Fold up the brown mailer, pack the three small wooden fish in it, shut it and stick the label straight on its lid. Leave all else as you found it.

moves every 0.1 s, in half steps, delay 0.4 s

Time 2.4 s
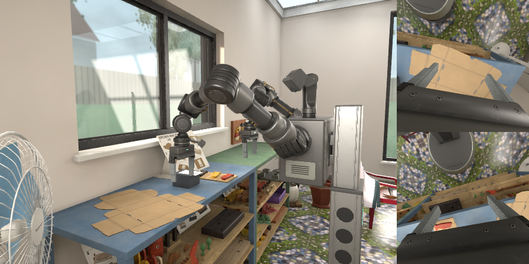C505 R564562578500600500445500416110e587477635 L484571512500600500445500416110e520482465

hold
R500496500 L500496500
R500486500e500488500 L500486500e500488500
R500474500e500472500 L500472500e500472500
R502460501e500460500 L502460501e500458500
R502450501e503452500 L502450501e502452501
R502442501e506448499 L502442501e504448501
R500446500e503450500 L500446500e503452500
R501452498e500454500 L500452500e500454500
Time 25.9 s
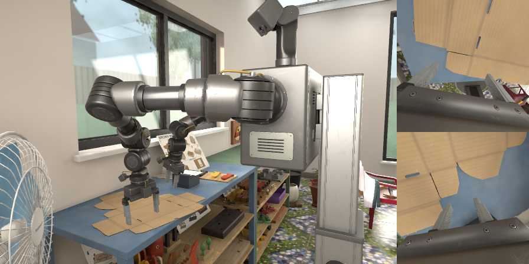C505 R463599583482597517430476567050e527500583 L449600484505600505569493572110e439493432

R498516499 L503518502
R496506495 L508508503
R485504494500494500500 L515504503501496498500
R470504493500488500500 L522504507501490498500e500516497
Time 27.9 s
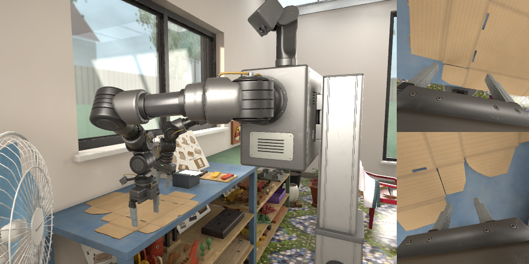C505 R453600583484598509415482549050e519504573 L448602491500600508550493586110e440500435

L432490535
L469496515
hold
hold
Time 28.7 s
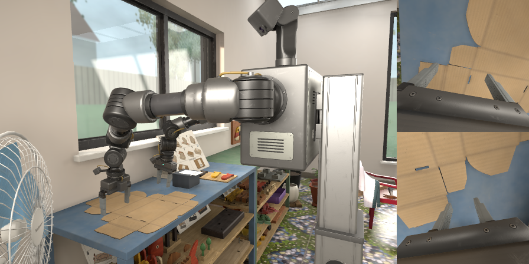C505 R453599583485598509415482549050e520504573 L416599506492599513550493586110e445500448

hold
hold
hold
R498530503500502500500 L491528506500502500500
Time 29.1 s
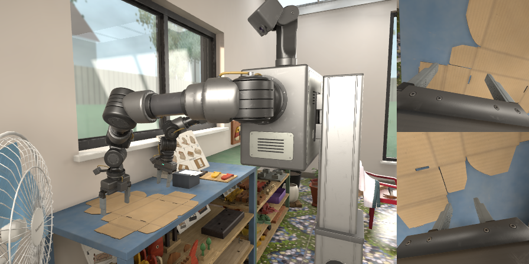C505 R453599583485598509415482549050e520504573 L416599506491599513550493586110e445500448

R494556505500504500500 L485554511500504500500
R496560502 L489558509
R496538502 L494538505
R501516498 L503518500
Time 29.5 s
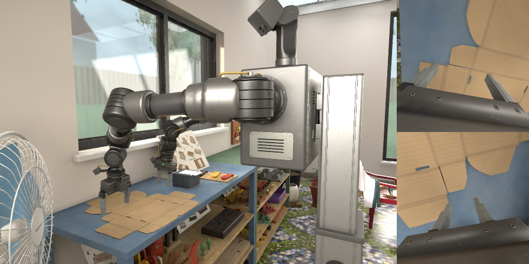C505 R453599583485598509415482549050e520504574 L416599506491599513550493586110e445500448

R509506494 L509506494
R518506489 L518504489
R527506483 L527504483
R531506481 L530504482
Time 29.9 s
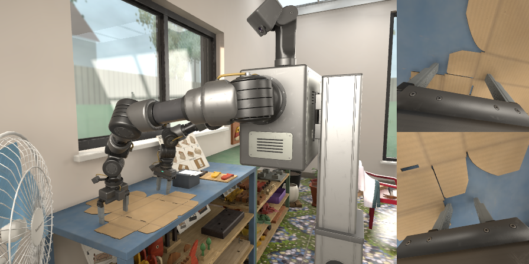C505 R452609584485599509415483551050e518512569 L414609508492599513552493585110e447508452

R530504482 L527502483
R519498487500500497500 L518496489
R511490488 L510488497500498497500
R514472468502500501500 L517478510496498495500
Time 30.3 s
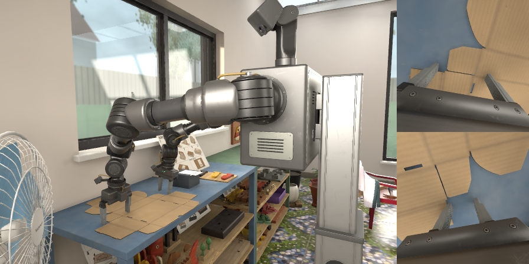C505 R455609583484598509416482551049e520510572 L417609506491599513553494585110e446507450

R526462440502500504500 L537476524489498492500
R539470412502500507500 L560494534481498489500
R547486395502500507500 L568512540479500487500
R549498389504500508500 L547518527486500492500
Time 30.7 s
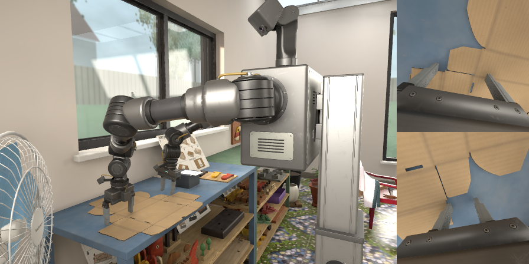C505 R458608580485598509416482551050e522508576 L420608504491599512552494585110e445506447

R547500385505500506500 L521508513494500495500
R548500384505500506500 L501502498
R547500381505500506500 L500502497
R549500385504500508500 L498510499
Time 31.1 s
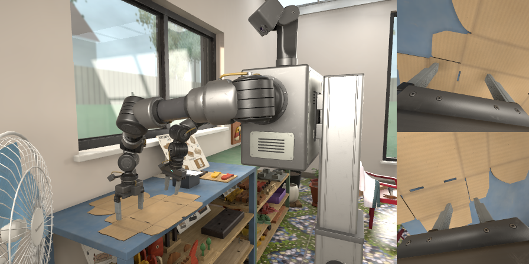C505 R466603562481597511417478550050e525503580 L431607511499600501551500586110e451506459

R551500386504500508500 L502518501
R550500388504500505500 L500524500
R545500391504500505500e451498405 L500522500
R527502428e465490430 L498524499
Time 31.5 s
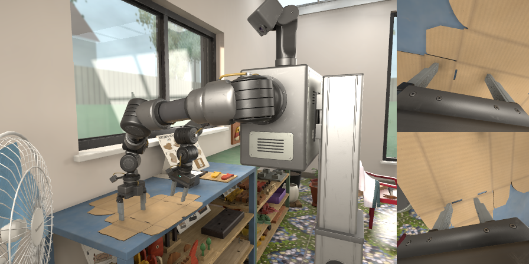C505 R476603540476596515418471550050e521504576 L432608511500600500551500586110e453508462

R509502474502500501500e484492464
hold
hold
R496502502
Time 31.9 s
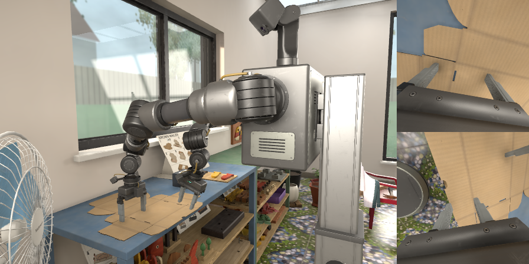C505 R486602518471594517419466549050e513507561 L432610512500600500551500586109e454509463

hold
R494502501
R492504501
R492504501
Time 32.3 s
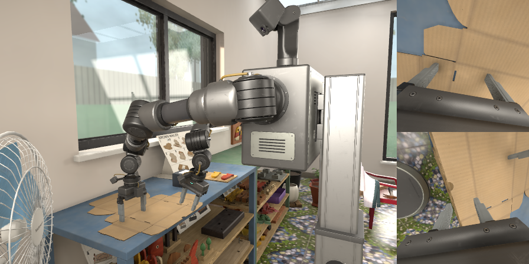C505 R487602517471594518420466549050e511506556 L432610512500600500551500586109e454509463

hold
hold
hold
R498518503
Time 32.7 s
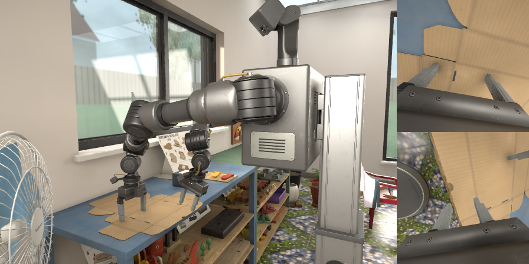C505 R486603517471594518420466549050e511506556 L432610512500600500551500586109e454509463

R500534503
R498546503
R491544506
R483530510
R481512513
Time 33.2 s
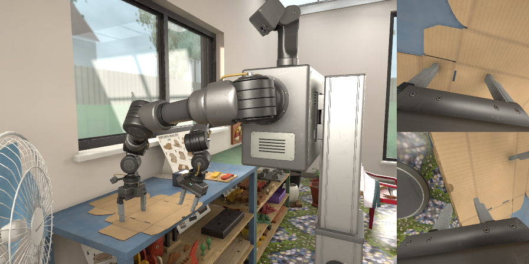C505 R486604517471594518420466549050e511506556 L432610512500600500551500586109e454509463

R483492510
R488482506
R493476502502500501500
R493474502502502504500
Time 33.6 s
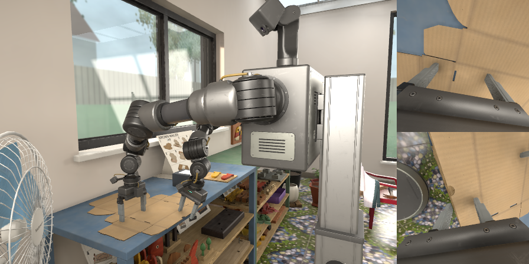C505 R485611518471594518420466549050e512512556 L432610512500600500551500586109e454509463

R492468504504500508500
R488462506506500512500
R480454510511500518500
R472452514513500522500e485456467 L501526498
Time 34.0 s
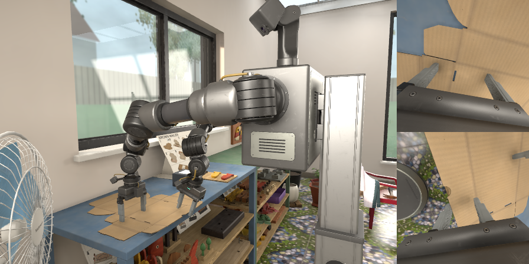C505 R484608519470594518420465548051e512510557 L432610512500600500551500586109e454509463

R459458522513500519500e486454475
R450468528508500513500
R444480533504502508500
R443492538
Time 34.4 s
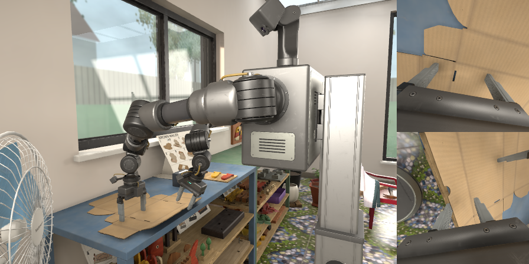C505 R482600520462589523423455546052e511505555 L432609512500600500551500586109e454509463

R443506538
R444516536500500500500
R453526530500500497500
R460532528496500495500
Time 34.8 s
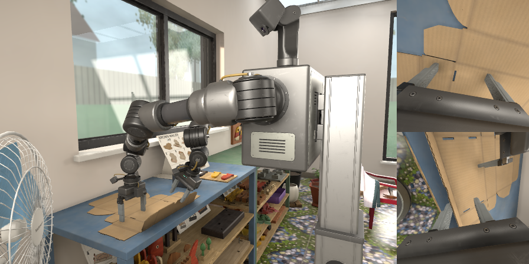C505 R475594524455585527427447544051e509498553 L432610512499600500551500586109e454509463

R467534521495500494500
R475530517494500491500
R485522511
R491514509
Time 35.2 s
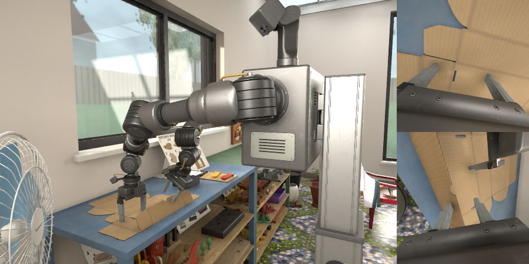C505 R465596529456586527427448544050e511499557 L432610512499600500551500586109e454509463

R502500501496500495500
R515484493493502490500
R529472484494502491500
R535466479
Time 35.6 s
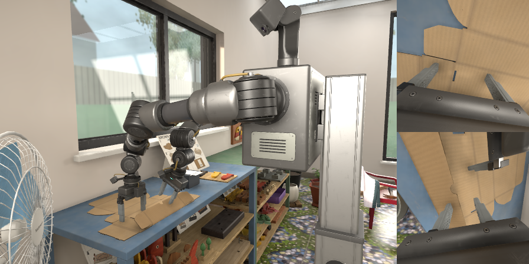C505 R463599531460589524424454546051e512501559 L432610512499600501551500586109e454510463

R539460474e495460489
R538458476e493450482
R525470483
R509490494
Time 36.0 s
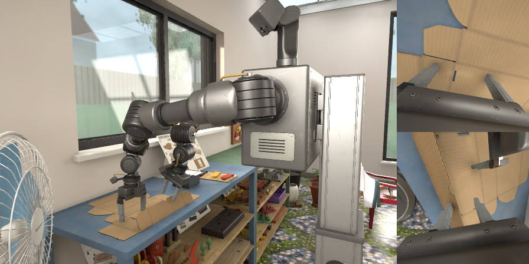C505 R467595529465591521422459548051e512498560 L432610512500600500551500586109e454509463

hold
R498504503
hold
hold
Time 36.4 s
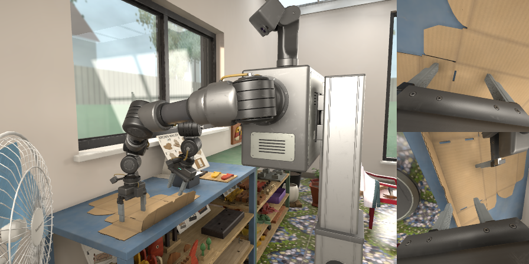C505 R473588525465591521422459548050e511491558 L432610512500600500551500586109e454509463

R517500507476536495531
R535498513454574491500
R546498519438598490500
R547500520438600490500
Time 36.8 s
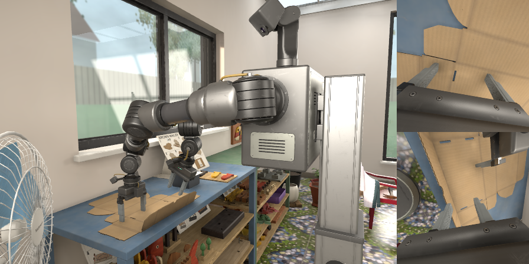C505 R474588525465591521422459548050e511490558 L432610512500600500551500586109e454509463

R546504519441600489500
R543508516447600488500
R541522515460604481500e552540558
R538538516473602473500e527540524
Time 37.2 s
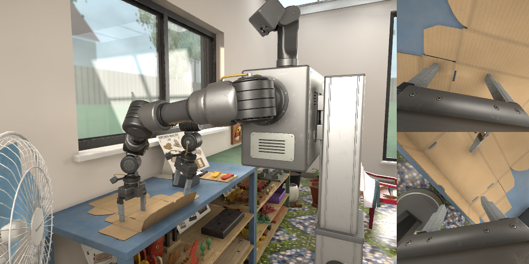C505 R481587527477597507455483588081e517493569 L432610512500600500551500586109e454509463

R521564513486582472500e507552500
R503580517493554480508e505558496
R485564524497522490500
R476532530498498499514
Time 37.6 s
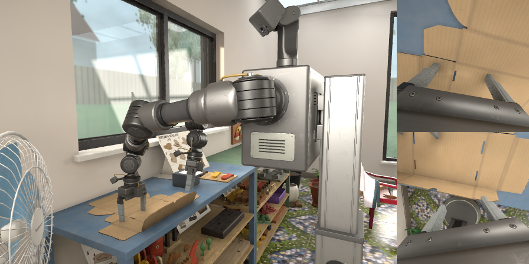C505 R489589530483598489513513598081e530501587 L432610512500600500551500586109e454509463

R469508529500482503500
R470506528502472504500
R469502522501460508500
R471500516499452512497
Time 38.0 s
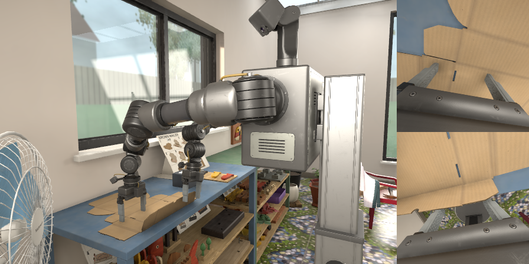C505 R491601533492599487553515583090e531511586 L432610512500600500551500586109e454509463

R471498509497446515500
R472500504495444516488
R471502499497442518500
R472504494496444519487
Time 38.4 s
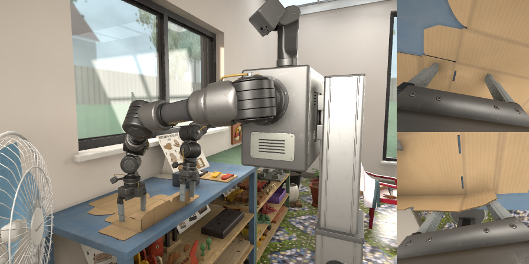C505 R485602538491598485533517593095e531510587 L432610512500600500551500586109e454509463

R474504488497444520500
R478508486497444520482e498494499
R481508481499444522500
R485510479500446524490
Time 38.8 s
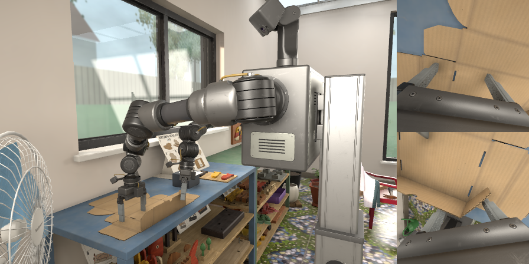C505 R481602538487597478494521598077e532508588 L432610512500600500551500586109e454509463

R490512476502446524490
R495512476505444521465
R499506477509440521500
R504504481512438521500
